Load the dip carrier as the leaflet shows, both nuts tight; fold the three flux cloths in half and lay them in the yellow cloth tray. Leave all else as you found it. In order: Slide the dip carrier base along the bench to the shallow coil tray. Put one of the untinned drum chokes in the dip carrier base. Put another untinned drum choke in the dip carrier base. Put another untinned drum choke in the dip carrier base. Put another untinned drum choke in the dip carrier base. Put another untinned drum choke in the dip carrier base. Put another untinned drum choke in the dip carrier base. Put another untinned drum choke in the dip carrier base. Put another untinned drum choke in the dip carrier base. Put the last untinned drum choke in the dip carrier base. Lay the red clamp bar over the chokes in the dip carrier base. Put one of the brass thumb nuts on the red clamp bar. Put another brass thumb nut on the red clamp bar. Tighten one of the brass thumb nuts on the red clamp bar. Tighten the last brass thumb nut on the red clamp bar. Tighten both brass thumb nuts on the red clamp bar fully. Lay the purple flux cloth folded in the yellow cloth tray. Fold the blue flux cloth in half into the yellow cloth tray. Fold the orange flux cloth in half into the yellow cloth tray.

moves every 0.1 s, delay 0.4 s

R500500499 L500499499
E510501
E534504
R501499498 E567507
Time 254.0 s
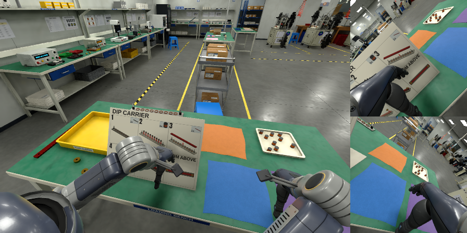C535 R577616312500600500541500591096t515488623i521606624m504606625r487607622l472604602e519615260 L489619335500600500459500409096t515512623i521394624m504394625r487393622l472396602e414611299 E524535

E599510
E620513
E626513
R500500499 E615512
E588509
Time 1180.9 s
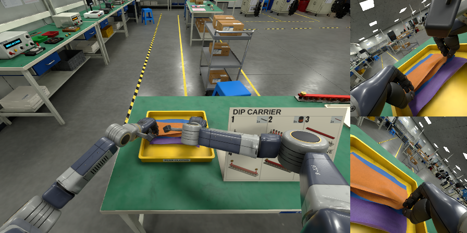C543 R523639375515596523521474594004t516534624i522550626m503555625r487556622l471558610e580581307 L475640373528593522470530409005t516467623i521448625m504446625r487444622l470442610e407613275 E500543

R500499497 L500499497
R500499496 L500499496
R501499495 L500499495l501500500
R501498493 L500498493
R500497491 L501497491
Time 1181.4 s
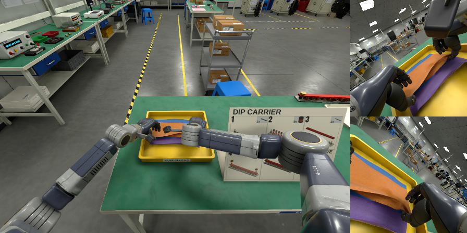C543 R523639374515596523521474594031t515524624i521570625m504570625r487570621l473572609e581581307 L475639372528593522470530409031t515477624i521430625m504431625r488430621l472427609e407614275 E500543

R500495491 L501496490
R501494491e503495500 L500493491
R500492491 L500492491
R500490492 L500491492
R500488493 L500489493
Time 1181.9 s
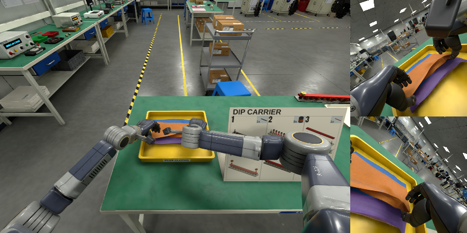C543 R522639371515596523521474594031t515524624i521570625m504570625r487570622l473572609e582582306 L475639369528593522470530409032t515477624i521430625m504431625r488429621l473427609e407615272 E500543

R500488495 L500488494
R501489496 L501488495
R501490497 L501490497e495494505
R500492498 L501492498e495494505
L500496499e498497503
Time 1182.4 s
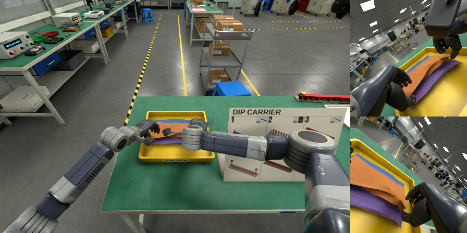C543 R522635367515596523521474594031t515524624i521570625m504570625r487570622l473572609e583580306 L475635365528593522470530409032t515477624i521430625m504431625r488429621l473427609e406616270 E500543

L500498499e500500501
R500499499
hold
R500499498
R500497494500499500500 L500498498
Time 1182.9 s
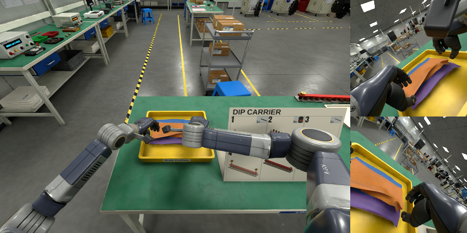C543 R523630366515596523521474594031t515524624i521570625m504570625r487570622l473572609e584578306 L475630364528593522470530409032t515477624i521430625m504431625r488429621l473427609e404614271 E500543

R501493490 L499496497501500501500
R501489484499498501500e509494497 L498493496501499501500
R501486479499497502500e511493496 L498492495500498501500
R502483474499497502500e514494494 L497490494500498502500
R501481470498496502500e514495493 L497488493500498502500
R502480468497495502500e515494492 L496487493500498502500
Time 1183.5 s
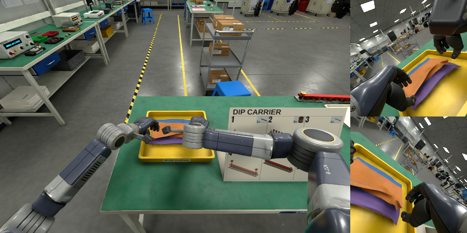C543 R523629364515596523520474595031t515524624i521570625m504570625r487570622l473572609e585578306 L475629364527594522470530410032t515477624i521430625m504431625r488429621l473427609e404614271 E500543

R503482467497495502500e514493492 L496488493500498502500
R505483467497494503500e516493489 L496488493500497502500
R507485467496493503500e521495485 L496489492500497502500
R507486466496493503500e521497484 L496490491500497502500
R507485466496493502500e518496485 L494491491500496503500
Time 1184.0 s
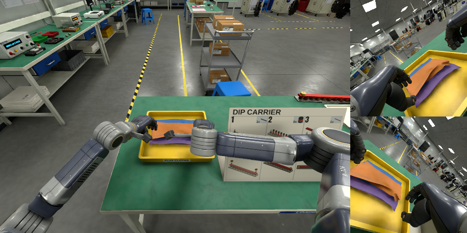C543 R523620350509597521514478597031t515524624i521570625m504570625r487570622l473572609e592574302 L473624361524594523472530409032t515477624i521430625m504431625r488429621l473427609e403613271 E500543

R507485466496493502500e518495484 L494491491500496503500
R507486467496493503500e519496481 L494491491500496503500
R506488471497493502500 L495493492500497503500
R505490476497495502500 L496494493500498502500
R504492482498496501500 L497495495500498501500
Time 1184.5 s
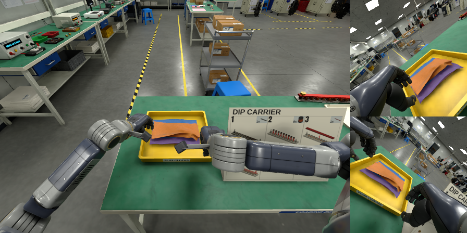C543 R526611331502599515503485599031t515524624i521570625m504570625r487570622l473572609e603571295 L470619357518595525477529407032t515477624i521430625m504431625r488429621l473427609e402612272 E500543

R502494488498497501500 L498497496500498501500
R501497493 L499498497
hold
hold
hold
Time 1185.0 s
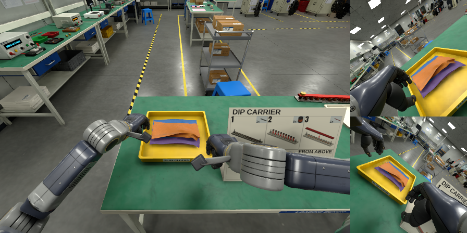C543 R529605317497599510492490599031t515524624i521570625m504570625r487570622l473573609e610570286 L467615353513596526481528406032t515477624i521430625m504431625r488429621l473427609e402612272 E500543

hold
L500500502501500501500t500505500i500495500m500494500r500495500l500495500
L501500506t500513500i500486500m500486500r500487500l500486500
L501501510501500502500t500521500i500479500m500479500r500481501l500484499
L501502514502499502500t501524501i500475500m500475500r500479501l500482496
L502502517503499503500t501523499i500478499m500477500r500479500l500484495
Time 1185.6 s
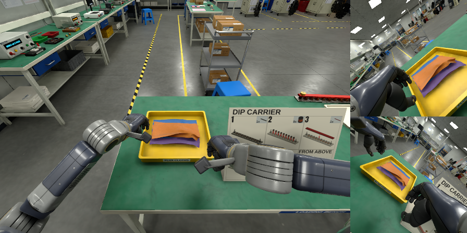C543 R529605315496600508491491599031t515524624i521570625m504570625r487570622l473573609e611570285 L467615353512596526482528406032t515477624i521430625m504430625r488429621l473427609e402612272 E500543

L502502520503499504500t500515498m500485500
L501503521503498504500r500490499l500494497
L501503521503498503500l499495498e504493514
L502503521503499503500e504492514
L502503522503499504500e506493514
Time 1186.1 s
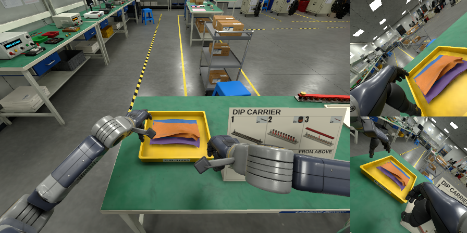C543 R529605315496600508491491599031t515524624i521570625m504570625r487570622l473573609e611570285 L467616361507595529481530407095t515508624i521397625m504398625r488400622l472402605e403610276 E500543

L501503521503498504500l500499500e507495513
L501502521504498504500e507495512
L502503521504499504500e508494512
L502503521503499503500
L501504521503499503500
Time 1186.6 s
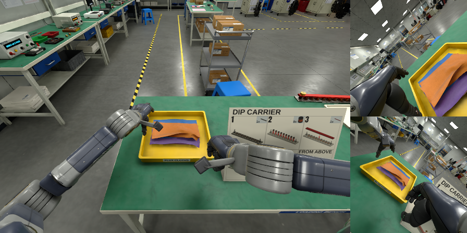C543 R529605315496600509491491599031t515524624i521570625m504570625r487570622l473573609e611570285 L468618374500594534482533407096t515512623i521395624m504394625r488394622l471396602e406606284 E500543

L502506520503499504500
L502508520503499504500
L502509519503499504500
L502509519503499504500
L502509519503498504500
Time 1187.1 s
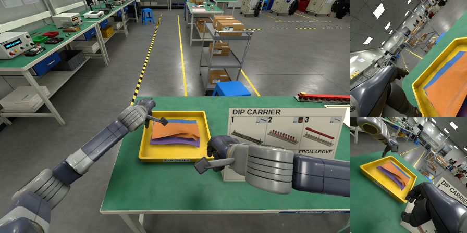C543 R529605315496600508491491599031t515524624i521570625m504570625r487570622l473573609e611570285 L468620386492592539481537409096t515512623i521395624m504394625r488393622l472397603e410604290 E500543

L502509519503498504500e512494511
L502509519503499503500e511494511
L502510518503499503500
L502512515503499503500
L501513508
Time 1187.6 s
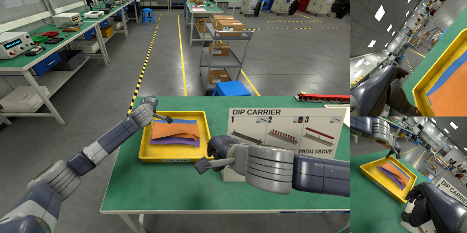C543 R529605315496600508491491599031t515524624i521570625m504570625r487570622l473573609e611570285 L469626398484589543481540410096t515512623i521395624m504394625r488393622l472397603e416602296 E500543

L500514501
L499512498
L499508499
hold
hold
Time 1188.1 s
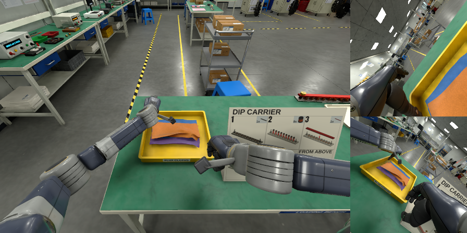C543 R529605315496600508491491599031t515524624i521570625m504570625r487570622l473573609e611570285 L470632406479586546480542412096t515512623i521395624m504394625r488393622l472397603e422600300 E500543

hold
L500502498
L500505498
L500506498
L499505498
L499505498
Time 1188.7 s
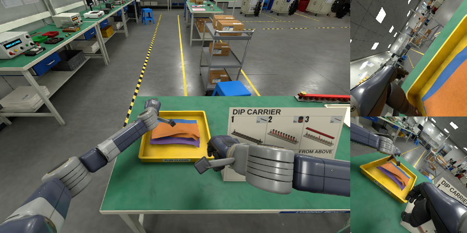C543 R529605315496600508491491599031t515524624i521570625m504570625r487570622l473573609e611570285 L470635406479586546480543412096t515512623i521395624m504394625r488393622l472397603e423602299 E500543

L499505499
L500503499
hold
hold
Lt501500500
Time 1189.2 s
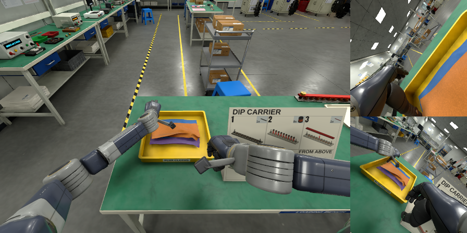C543 R529605315496600508491491599031t515524624i521570625m504570625r487570622l473573609e611570285 L470638405479586546480543412096t515512623i521395624m504394625r488393622l472397603e424603298 E500543

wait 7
Lt501501499
hold
hold
Lt501500500
Lt501498501
Lt501497501
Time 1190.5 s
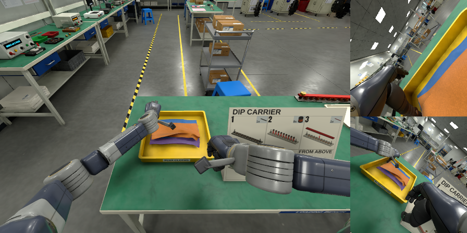C543 R529605315496600508491491599031t515524624i521570625m504570625r487570622l473573609e611570285 L470639405479586546480542412096t515512623i521395624m504394625r488393622l472397603e424604298 E500543

Lt500496501
hold
hold
Lt500502500
Lt499504500
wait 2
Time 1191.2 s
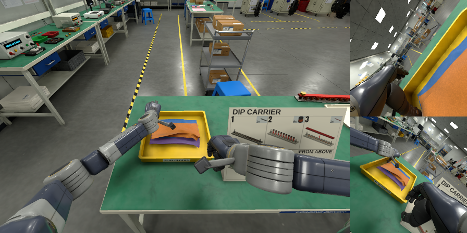C543 R529605315496600508491491599031t515524624i521570625m504570625r487570622l473573609e611570285 L470639405479586546480542412096t516508623i521395624m504394625r488393622l472397603e424604298 E500543

Lt500501500
hold
L500501499
L500503499
hold
Lt501500500
hold
L500501499t502500500
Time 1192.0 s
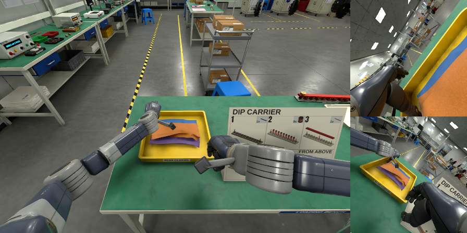C543 R529605315496600508491491599031t515524624i521570625m504570625r487570622l473573609e611570285 L470640405479586546480543412096t514512623i521395624m504394625r488393622l472397603e424604298 E500543

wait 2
Lt503501500
hold
L500501499500500500500
L499501501
L499501503t504501500
L499501504
